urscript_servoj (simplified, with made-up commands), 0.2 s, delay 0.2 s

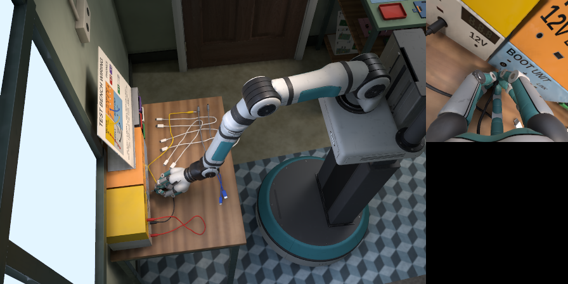R joints -10 79 82 11 -36 104, 777 96 822, 81 3 -59, -15 -96 -25, 7, tips 0 -9 146, 9 -2 146, 6 9 147, -8 12 145, -12 -5 146. Torso joints 849. Base. Camera 628 781 2360, -5 -49 -87, -99 11 0
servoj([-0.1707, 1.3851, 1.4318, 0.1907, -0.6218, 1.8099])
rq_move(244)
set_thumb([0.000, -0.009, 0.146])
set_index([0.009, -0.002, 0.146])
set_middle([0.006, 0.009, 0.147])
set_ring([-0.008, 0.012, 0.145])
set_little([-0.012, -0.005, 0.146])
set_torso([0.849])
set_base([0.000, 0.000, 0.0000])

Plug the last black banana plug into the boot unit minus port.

servoj([-0.1724, 1.4173, 1.4203, 0.1816, -0.7107, 1.8194])
rq_move(255)
set_thumb([0.000, 0.002, 0.140])
set_index([-0.008, 0.003, 0.135])
set_middle([-0.006, -0.007, 0.134])
set_ring([0.001, -0.002, 0.136])
set_little([0.004, 0.001, 0.136])
set_base([0.000, 0.000, -0.0004])
